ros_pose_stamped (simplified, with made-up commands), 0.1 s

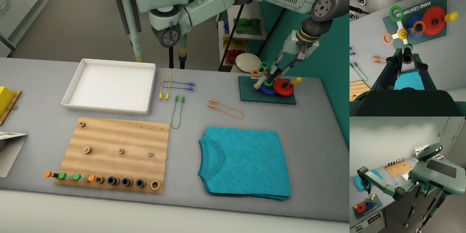R 576 375 216, 0 0 -100, 65 76 0, 28. Base. Camera 875 -183 720, -42 14 -90, 33 95 0
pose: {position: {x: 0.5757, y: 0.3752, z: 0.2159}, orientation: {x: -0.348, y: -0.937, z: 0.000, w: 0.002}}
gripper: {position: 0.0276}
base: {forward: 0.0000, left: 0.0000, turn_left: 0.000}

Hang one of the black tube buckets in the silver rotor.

pose: {position: {x: 0.5767, y: 0.3756, z: 0.2099}, orientation: {x: -0.348, y: -0.937, z: -0.006, w: 0.002}}
gripper: {position: 0.0003}
base: {forward: 0.0001, left: 0.0000, turn_left: 0.000}
